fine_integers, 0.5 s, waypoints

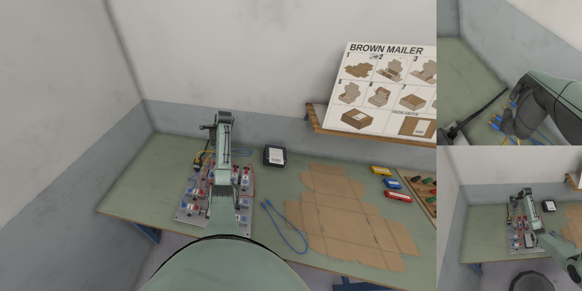R 771 126 98, -12 11 -99, 96 25 -9, 13, tips 22 34 129, 23 79 130, 8 53 89, -14 48 80. Base. Head 7 46. Camera 110 9 755, 69 8 -72, 11 -99 0
77118,12552,9759,-18313,-23441,-197,1281,2208,3383,12899,2316,7893,13028,811,5256,8947,-1374,4799,7973,0,0,0,1152,8014

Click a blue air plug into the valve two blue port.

76738,16027,3057,-17889,-22279,-2552,1261,2217,3349,12924,2280,7918,13030,809,5262,8906,-1376,4798,7984,5,0,0,1152,8020
